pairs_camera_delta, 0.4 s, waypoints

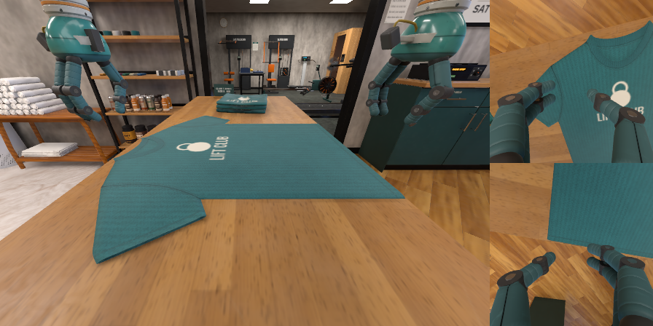R 293 -99 342, -1 86 50, -24 -49 84, 47, tips 0 -33 145, 12 32 146, -12 32 146. L -288 -111 362, -1 87 49, 26 -48 84, 47, tips 0 32 146, 12 -32 146, -12 -32 146. Base. Head 0 30. Camera 243, 0 -87 -50

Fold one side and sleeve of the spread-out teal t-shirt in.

R: position x=+5 y=+25 z=+58 rotation rx=-0.1 ry=+12.4 rz=+7.4 grip=+1 thumb thumb_x=+0 thumb_y=+0 thumb_z=+0 index index_x=+0 index_y=+0 index_z=+0 middle middle_x=+0 middle_y=+0 middle_z=+0 | L: position x=-36 y=+47 z=+42 rotation rx=+0.1 ry=-12.5 rz=-6.9 grip=-1 thumb thumb_x=+0 thumb_y=+0 thumb_z=+0 index index_x=+0 index_y=+0 index_z=+0 middle middle_x=+0 middle_y=+0 middle_z=+0 | base forward=+0 left=+0 turn_left=+0.0 | head pan=+0.1 tilt=+0.0
